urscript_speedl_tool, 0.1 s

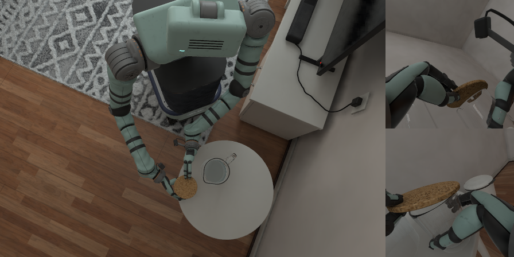R -30 1076 -58, 94 34 5, 5 1 -100, 69, tips 13 -2 105, 18 79 106, 3 79 105. L -24 998 -8, -5 28 -96, 1 96 28, 2, tips 12 -30 105, 19 -43 106, 3 -46 105. Camera 1615, 0 98 19, 100 0 0

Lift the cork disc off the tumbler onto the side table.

speedl(in_tool([0.000, 0.000, 0.000, 0.00, 0.00, 0.00]), a=5) # right
rq_move(85) # right
set_thumb([0.000, 0.000, 0.000]) # right
set_index([0.000, 0.000, 0.000]) # right
set_middle([0.000, 0.000, 0.000]) # right
speedl(in_tool([0.000, -0.029, -0.015, 0.00, 0.00, 0.00]), a=5) # left
rq_move(255) # left
set_thumb([0.000, 0.000, 0.000]) # left
set_index([0.000, 0.000, 0.000]) # left
set_middle([0.000, 0.000, 0.000]) # left
